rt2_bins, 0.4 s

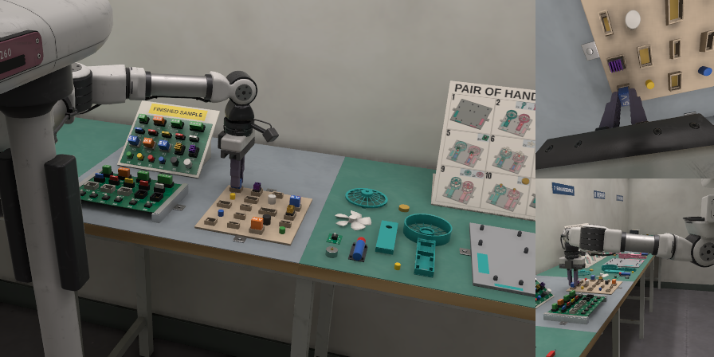R 791 -205 835, 0 1 -100, -100 4 0, 16. Camera -449 -550 1427, 89 19 -41, 23 -97 5

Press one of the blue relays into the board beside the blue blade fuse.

0 128 128 133 128 128 128 255
